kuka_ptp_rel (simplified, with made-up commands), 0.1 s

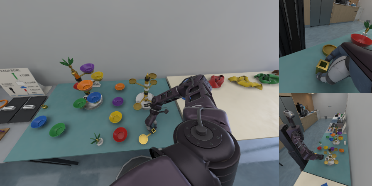R joints 61 64 -117 89 137 -57 -90, 237 -249 16, -53 7 -85, 1 100 7, 12, tips 13 22 104, 13 56 106, 5 36 62, -8 34 56, -18 33 50. Torso joints 684. Base. Head -36 49. Camera 114 -48 662, 53 -38 -76, -58 -81 0

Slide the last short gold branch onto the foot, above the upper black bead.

GRIP(0.0)
SET_thumb({thumb_x 1.0, thumb_y 11.6, thumb_z -4.4})
SET_index({index_x 1.9, index_y -12.7, index_z -5.4})
SET_middle({middle_x 0.0, middle_y 0.0, middle_z -2.1})
SET_ring({ring_x 0.1, ring_y -0.2, ring_z -2.2})
SET_little({little_x -0.3, little_y 0.0, little_z -1.6})
